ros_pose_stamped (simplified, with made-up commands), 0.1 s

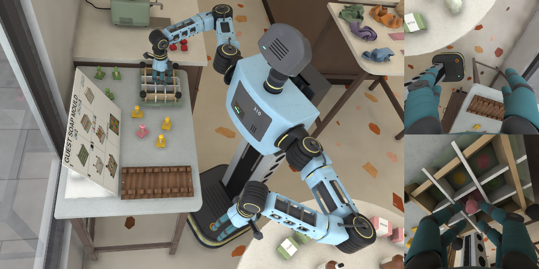R 213 -465 937, -10 11 -99, -83 -56 2, 29, tips 18 -23 130, 19 23 131, -19 18 131, -19 -18 131. L 345 296 1050, 0 0 -100, 100 -5 0, 112, tips 19 66 131, 19 -66 131, -19 -66 131, -19 66 131. Base. Camera 746 455 2031, -40 -42 -81, -85 51 16
right_pose: {position: {x: 0.2131, y: -0.4648, z: 0.9367}, orientation: {x: -0.880, y: 0.468, z: 0.071, w: 0.026}}
right_gripper: {position: 0.0292}
right_thumb: {thumb_x: 0.0184, thumb_y: -0.0226, thumb_z: 0.1305}
right_index: {index_x: 0.0186, index_y: 0.0228, index_z: 0.1312}
right_middle: {middle_x: -0.0186, middle_y: 0.0178, middle_z: 0.1310}
right_ring: {ring_x: -0.0186, ring_y: -0.0180, ring_z: 0.1306}
left_pose: {position: {x: 0.3448, y: 0.2959, z: 1.0498}, orientation: {x: 0.726, y: 0.688, z: 0.001, w: 0.000}}
left_gripper: {position: 0.1117}
left_thumb: {thumb_x: 0.0186, thumb_y: 0.0661, thumb_z: 0.1310}
left_index: {index_x: 0.0186, index_y: -0.0661, index_z: 0.1310}
left_middle: {middle_x: -0.0186, middle_y: -0.0661, middle_z: 0.1310}
left_ring: {ring_x: -0.0186, ring_y: 0.0662, ring_z: 0.1310}
base: {forward: 0.0000, left: 0.0000, turn_left: 0.000}

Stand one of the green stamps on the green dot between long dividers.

right_pose: {position: {x: 0.2139, y: -0.4651, z: 0.9423}, orientation: {x: -0.880, y: 0.468, z: 0.071, w: 0.026}}
right_gripper: {position: 0.0260}
right_thumb: {thumb_x: 0.0184, thumb_y: -0.0206, thumb_z: 0.1315}
right_index: {index_x: 0.0186, index_y: 0.0215, index_z: 0.1310}
right_middle: {middle_x: -0.0186, middle_y: 0.0204, middle_z: 0.1309}
right_ring: {ring_x: -0.0186, ring_y: -0.0201, ring_z: 0.1305}
left_pose: {position: {x: 0.3446, y: 0.2962, z: 1.0498}, orientation: {x: 0.726, y: 0.688, z: 0.001, w: 0.001}}
base: {forward: 0.0001, left: 0.0001, turn_left: 0.001}
